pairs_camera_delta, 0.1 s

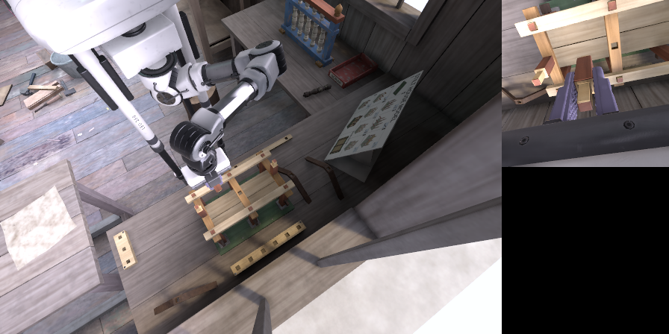R -103 45 658, 7 43 90, 85 -50 18, 19. Base. Camera 956, -6 -43 -90

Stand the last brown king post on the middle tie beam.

position x=+45 y=-11 z=+12 rotation rx=+0.1 ry=+0.0 rz=+0.0 grip=-19 | base forward=+0 left=+0 turn_left=+0.0
